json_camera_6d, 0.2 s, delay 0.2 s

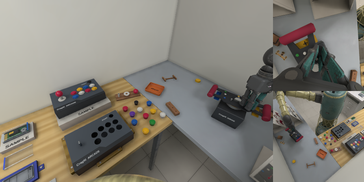R 532 64 575, 1 83 56, -99 8 -10, 12. Base. Camera 575, 0 -76 -65
{"arm": {"position": [0.532, 0.064, 0.575], "rotation": [0.129, 0.554, -0.823, -0.992, 0.084, -0.099], "gripper": 0.012}, "base": [0.000, 0.000, 0.000]}

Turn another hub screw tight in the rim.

{"arm": {"position": [0.545, 0.059, 0.581], "rotation": [0.798, 0.295, -0.526, -0.595, 0.527, -0.607], "gripper": 0.012}, "base": [0.000, 0.000, 0.000]}
